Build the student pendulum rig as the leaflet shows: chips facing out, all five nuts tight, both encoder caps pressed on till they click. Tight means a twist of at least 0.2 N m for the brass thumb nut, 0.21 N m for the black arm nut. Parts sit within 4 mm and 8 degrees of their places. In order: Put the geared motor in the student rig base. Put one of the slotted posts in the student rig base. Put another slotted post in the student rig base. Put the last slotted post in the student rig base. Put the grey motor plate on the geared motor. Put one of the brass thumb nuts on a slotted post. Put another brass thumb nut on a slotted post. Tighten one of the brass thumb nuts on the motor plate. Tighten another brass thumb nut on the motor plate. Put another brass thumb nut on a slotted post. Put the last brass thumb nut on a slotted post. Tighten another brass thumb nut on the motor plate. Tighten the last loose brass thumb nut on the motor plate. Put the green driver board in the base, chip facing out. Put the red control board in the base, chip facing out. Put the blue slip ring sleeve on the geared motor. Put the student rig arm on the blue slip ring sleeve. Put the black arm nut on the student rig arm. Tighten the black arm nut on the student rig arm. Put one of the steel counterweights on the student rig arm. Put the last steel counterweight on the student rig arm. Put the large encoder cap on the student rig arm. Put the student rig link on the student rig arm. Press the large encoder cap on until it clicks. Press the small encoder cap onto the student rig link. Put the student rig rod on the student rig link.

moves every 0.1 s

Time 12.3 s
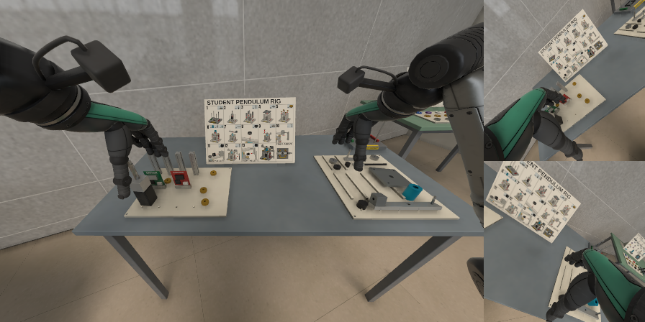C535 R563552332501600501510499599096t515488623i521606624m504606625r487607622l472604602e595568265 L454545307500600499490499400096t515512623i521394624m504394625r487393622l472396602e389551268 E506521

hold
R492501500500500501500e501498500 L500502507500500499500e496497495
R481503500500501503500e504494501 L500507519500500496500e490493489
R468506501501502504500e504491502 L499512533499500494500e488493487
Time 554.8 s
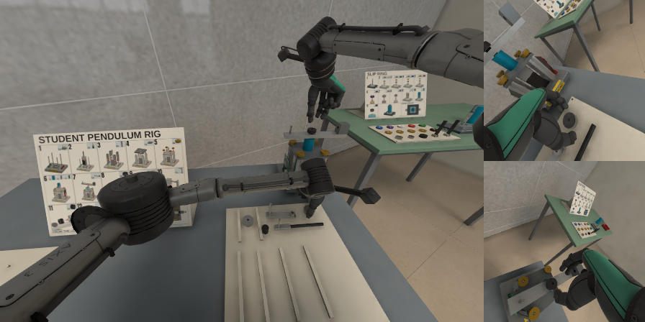C535 R559545375501600501578499563038t515520624i524573626m506573625r491540566l478539559e566509278 L551605331499600499456498410047t515484624i523422625m507422625r490460566l479461560e456553293 E506521

L500514500
L500508499
hold
Li501500500
Lt500497500i501502500m500502500
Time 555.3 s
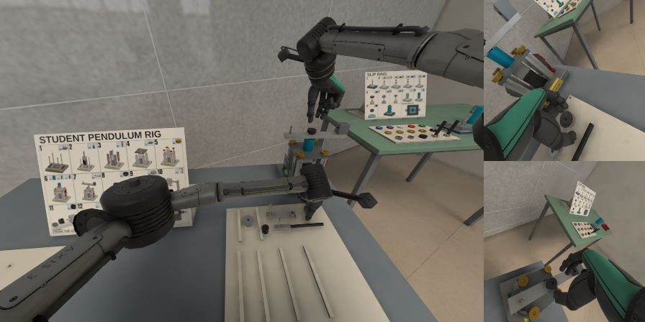C535 R559545375501600501578499563038t515520624i524573626m506573625r491540566l478539559e566509278 L551607331499600499456499410046t515484624i524422625m507422625r490460566l479461560e456555293 E506521

Lt500495500i500504500m500504500
Li500504500
Lt500495500i500504500m500504500
Lt500495500i500504500m500504500
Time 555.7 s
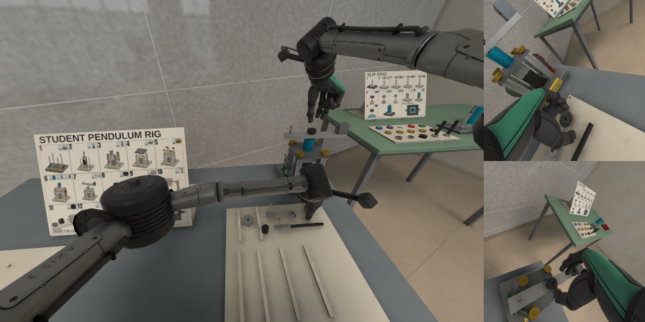C535 R559545375501600501578499563038t515520624i524573626m506573625r491540566l478539559e566509279 L551607331499600499456499410040t515482625i524426625m506427625r490460566l479461560e456555293 E506521

Lt500495500i500504500m500504500
Lt500494499i500504500m500504500
Li500504500m500504500
Lt500494500i500504500m500504500
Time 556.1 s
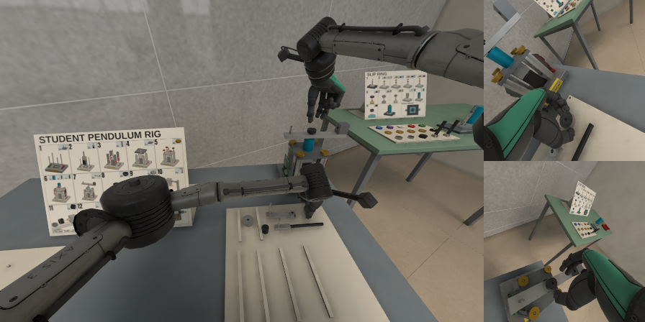C535 R559545375501600501578499563038t515520624i524573626m506573625r491540566l478539559e566509278 L551607331500600499456499410031t515477624i524430625m506432625r490460566l479461560e456555293 E506521

Lt500496500i500504500m500504500
L499502499500500500500i500504500m500499500
Lt500501500i500505500m500499500
Li500502500
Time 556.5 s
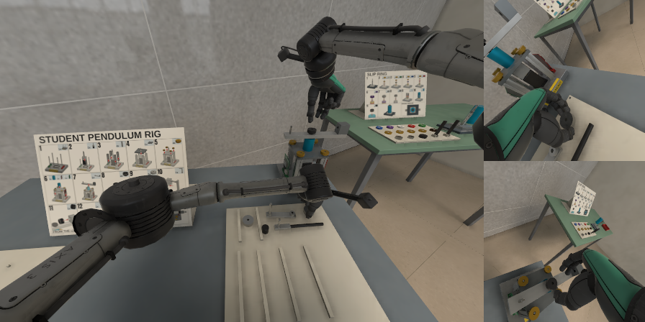C535 R559545375501600501578499563038t515520624i524573626m506573625r491540566l478539559e566509278 L551607331500600499456499410029t515476624i524434626m507432625r490460566l479461560e456555293 E506521

Lt501493499i499503499m500505499r500500499l500500499
L499498500t501484497i499506499m499508498r500500497l501500497
L499492500t502479495i498508498m499509497
L500484500t501483496i499507498m500507498r500500497l501499497e500490502
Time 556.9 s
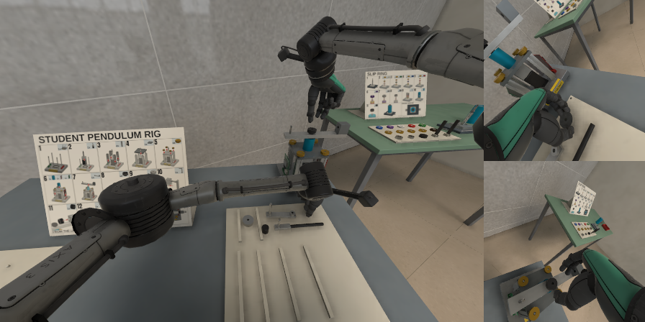C535 R559545375501600501578499563038t515520624i524573626m506573625r491540566l478539559e566509278 L551605331500600499456499410025t515474624i523434626m506433625r490460563l479461557e455554293 E506521

L500479499t501487497m500508498r500500497l501499497e500487503
L500477499
L500478500t501484496i499508498m500509497r500500497l500500498
L500485501t501482495i499509498m500510496l500500498
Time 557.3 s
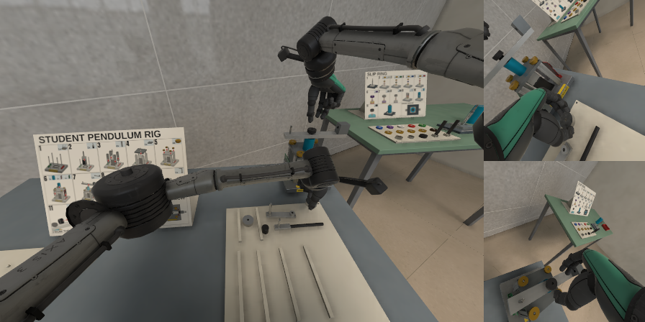C535 R559545375501600501578499563038t515520624i524573626m506573625r491540566l478539559e566509278 L551596331500600499456499410025t515474624i524435625m506433626r490460560l479460554e455550294 E506521

L500494500t502480494r500499497l500500498
Ll500499498
Li498509497
Lm499511496r499499499
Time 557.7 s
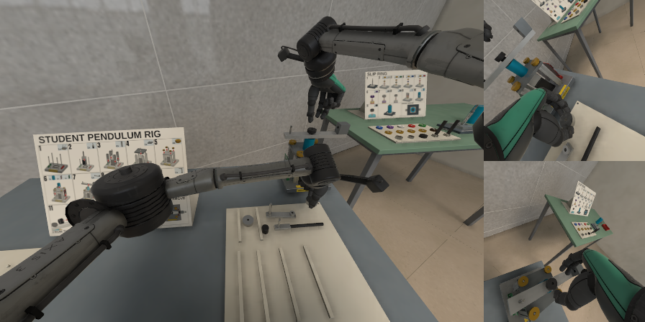C535 R559545375501600501578499563038t515520624i524573626m506573625r491540566l478539559e566509278 L551596331500600499456499410024t515474624i524435625m507433625r490459557l479459552e455549294 E506521

hold
R501500498500498500500 Lr500499499l500499499
R503502496500493501500
R506503493500489502500
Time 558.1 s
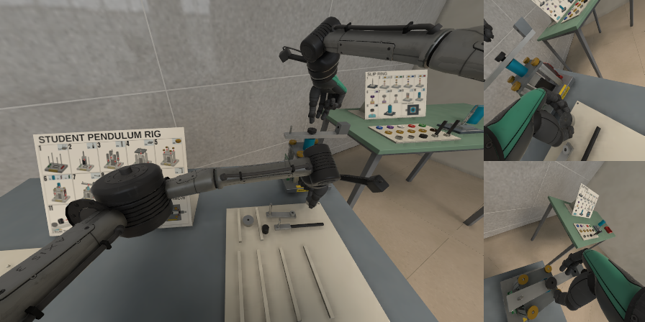C535 R559545374500600501574500568038t515520624i524573626m506573625r491540566l478539559e569508277 L551596331500600499456499410024t515474624i524435625m506434625r490458556l478458551e456549294 E506521

R507504491500485502500 Lr500499499
R508504490500482503500
R508505489500481503500e535498484
R508505489500481503500e532500484
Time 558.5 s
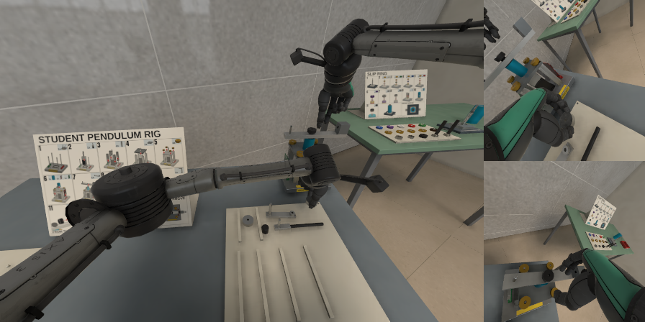C535 R562548370497600500554501584038t515520624i524573626m506573625r491540566l478539559e584506271 L551596331500600499456499410024t515474624i524435625m506434625r490457556l478458551e455549294 E506521

R507505489500481503500e530504485
R507504489501481503500e528506486 L497495503500499500500
R508506489500481503500e525508487 L493487509500498500500
R508506489500481503500e524511487 L488478516500497500500
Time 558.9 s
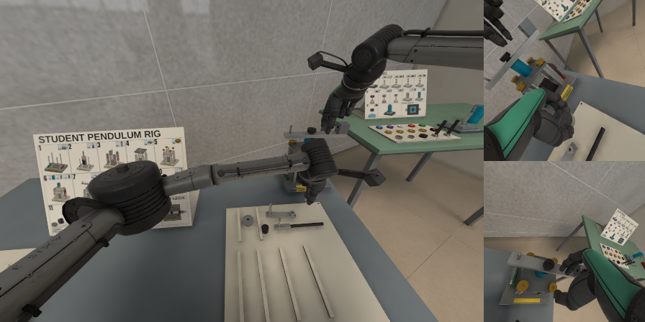C535 R565550365493600499528503596038t515520624i524573626m506573625r491540566l478539559e596509265 L549592333500600499458499409024t515474624i524435625m506434625r490457556l478458551e454548294 E506521

R508504490500481503500e521511488 L484470523500496500500
R508506489500481503500e519512489 L481467525500496500500
R508505490500481503500e517512489 L480463527500495500500
R508505490500481503500e515511489 L480462528500495500500t501481494
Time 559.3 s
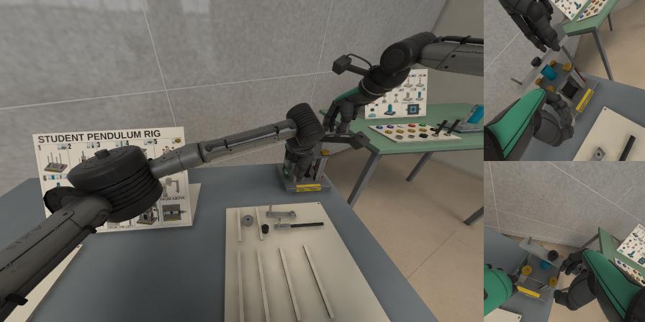C535 R569552361491600497500503600038t515520624i524573626m506573625r491540566l478539559e604514260 L541578344500600499464499407024t515474624i524435625m506434625r490457556l478458551e451542295 E506521

R508505489500481503500 L480462528500495500500
R508505489500481503500 L479463528500495500500
R507505490500481503500 L479463528501495500500
R507505490500481503500 L479463528501495500500
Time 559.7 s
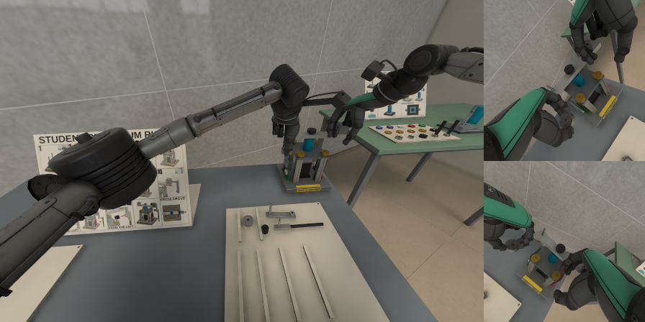C535 R572555357488599495473502596038t515520624i524573626m506573625r491540566l478539559e609519257 L532563357500600499471499404024t515474624i524435625m506434625r490457556l478458551e451534296 E506521

R508505489500481502500 L479463528500495500500
R508505489500481502500 L480463527500495500500
R508504490500482503500 L481464526501495500500
R506504491500484503500 L483469523501496501500
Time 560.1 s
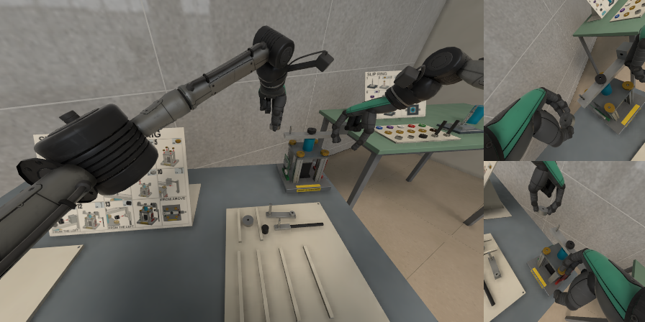C535 R575557352487599491448501586038t515520624i524573626m506573625r491540566l478539559e611524256 L524548368500600499478499402024t514474624i524435625m506434625r490457556l478458551e454526295 E506521

R505504493500486502500 L486475519501496500500
R504503495500491501500e499500502 L491483512
L496492505
R500499499500499500500 L498497501
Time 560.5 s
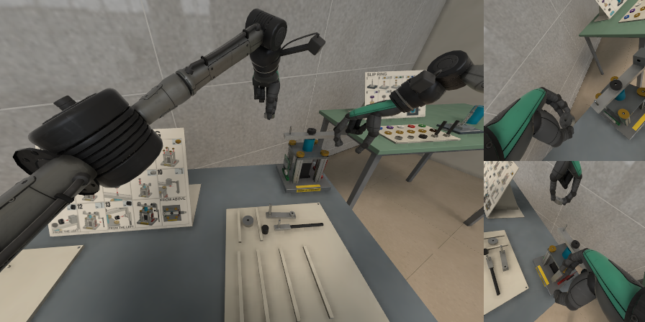C535 R577558351487599490439500579038t515520624i524573626m506573625r491540566l478539559e611525257 L521542373500600499481500402024t514474624i524435625m506434625r490457556l478458551e458522293 E506521

hold
hold
B501496500
B503483500
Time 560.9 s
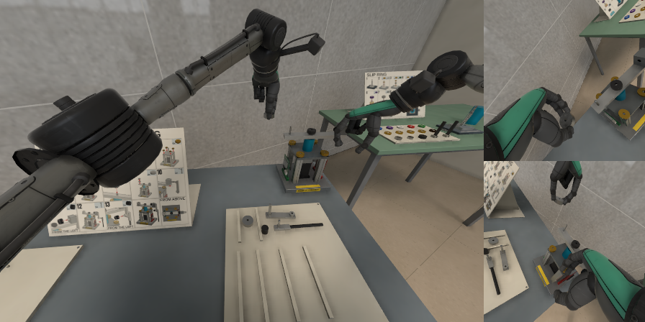C535 R577558351487599490439500579038t515520624i524573626m506573625r491540566l478539559e611525257 L521542373501600500481500402024t514474624i524435625m506434625r490457556l478458551e458522293 E506521

B506468500
B508459500
B507460500
B505470500
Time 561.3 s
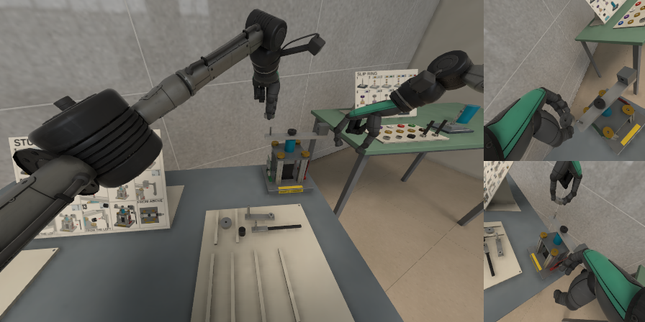C535 R577559351486598490439500579038t515520624i524573626m506573625r491540566l478539559e607525256 L521543373499600500480499402024t514474624i524435625m506434625r490457556l478458551e454522293 E506521

B503486500
hold
R493497499
L499500500
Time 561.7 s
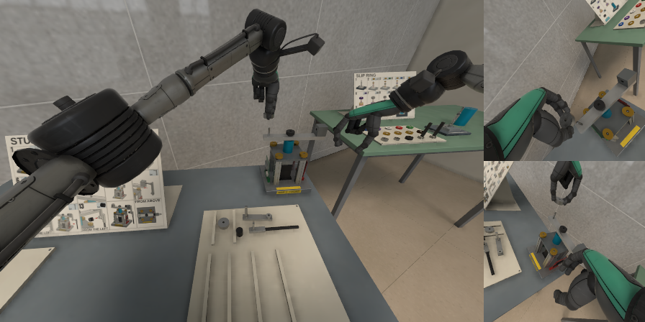C535 R577558351487599490439500579038t515520624i524573626m506573625r491540566l478539559e612525257 L521542373500600500481500402024t514474624i524435625m506434625r490457556l478458551e458522293 E506521

hold
hold
hold
hold
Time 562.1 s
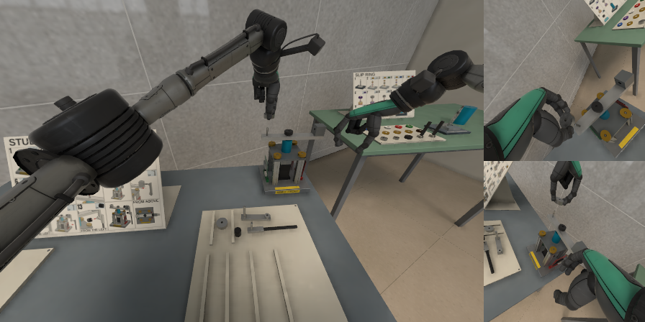C535 R577558351487599490439500579038t515520624i524573626m506573625r491540566l478539559e611525257 L521542373500600500481500402024t514474624i524435625m506434625r490457556l478458551e457522293 E506521

hold
hold
Lt500481495
R500500499 L500502499
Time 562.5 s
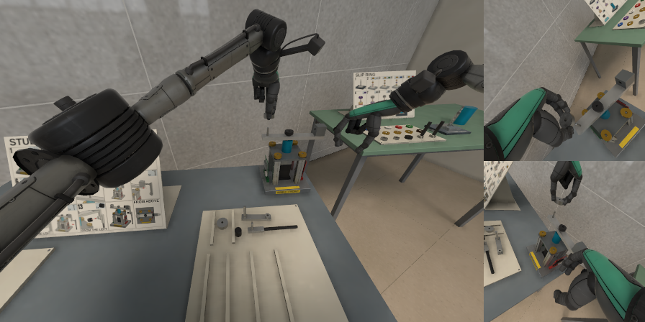C535 R577558351487599490439500579038t515520624i524573626m506573625r491540566l478539559e611525257 L521542373500600500481500402024t514474624i524435625m506434625r490457556l478458551e457522293 E506521

R499500497 L500507498
R499500496500500501500 L500511498
L500512499
L501510499
